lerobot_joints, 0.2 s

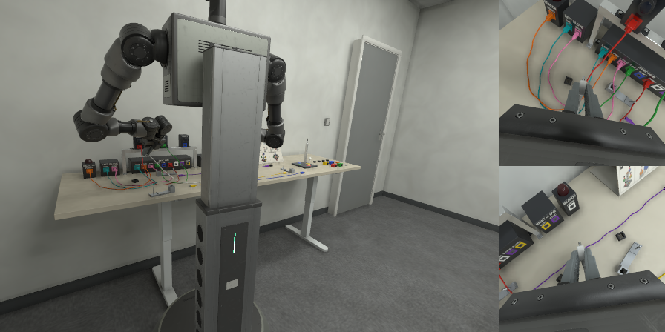R joints 21 28 -50 107 30 -85 41, 554 -261 164, 58 -22 -78, -36 -93 0, 12. L joints 34 29 -74 110 13 -100 85, 508 203 164, 55 32 -77, 50 -87 -1, 12. Torso joints 922. Base. Camera -838 347 429, 84 -49 -23, -49 -87 6
{"right_j1.pos": 20.8, "right_j2.pos": 28.1, "right_j3.pos": -49.9, "right_j4.pos": 106.7, "right_j5.pos": 30.3, "right_j6.pos": -85.1, "right_j7.pos": 41.5, "right_grip.pos": 11, "left_j1.pos": 34.2, "left_j2.pos": 29.5, "left_j3.pos": -73.5, "left_j4.pos": 110.3, "left_j5.pos": 12.8, "left_j6.pos": -99.9, "left_j7.pos": 85.4, "left_grip.pos": 11, "t1.pos": 921.8, "forward.pos": 0.0, "left.pos": 0.0, "turn_left.pos": 0.0}

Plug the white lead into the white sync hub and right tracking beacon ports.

{"right_j1.pos": 10.3, "right_j2.pos": 20.1, "right_j3.pos": -26.5, "right_j4.pos": 107.9, "right_j5.pos": 18.1, "right_j6.pos": -78.2, "right_j7.pos": 26.0, "right_grip.pos": 0, "left_j1.pos": 36.3, "left_j2.pos": 23.1, "left_j3.pos": -75.3, "left_j4.pos": 107.0, "left_j5.pos": 10.4, "left_j6.pos": -99.1, "left_j7.pos": 83.8, "left_grip.pos": 0, "t1.pos": 921.9, "forward.pos": 0.0, "left.pos": 0.0, "turn_left.pos": 0.0}
